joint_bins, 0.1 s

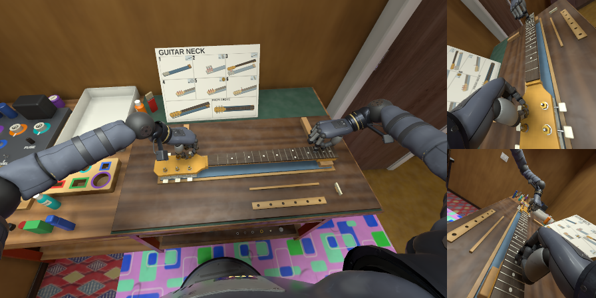R joints 43 61 -54 59 132 -86 -101, 469 -395 931, -6 34 -94, 9 94 33, 0, tips 21 44 80, 19 40 121, 6 43 75, -10 40 66, -22 39 60. L joints 61 35 -80 93 76 -49 -17, 523 50 922, 0 0 -100, -35 94 0, 0, tips 16 -35 124, 16 -58 125, 7 -44 64, -9 -41 58, -21 -40 52. Torso joints 789. Base. Head -9 54. Camera 121 -10 1492, 58 -9 -81, -16 -99 0

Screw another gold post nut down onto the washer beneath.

128 128 128 128 128 128 128 1 128 128 128 128 128 128 128 128 128 128 128 128 128 128 128 130 121 131 114 148 112 84 0 128 128 128 128 128 128 128 127 127 127 127 127 128 128 128 128 128 128 128 128 128
